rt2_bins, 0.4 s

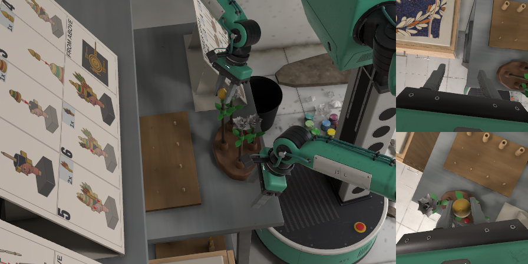R 430 15 299, 36 18 -91, 44 -90 0, 32. L 454 361 309, 39 -8 -92, -21 -98 0, 66. Camera 728 1007 1467, -13 -60 -79, -96 27 -5

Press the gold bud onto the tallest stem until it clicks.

0 128 128 139 128 128 128 205 128 128 128 128 128 128 102
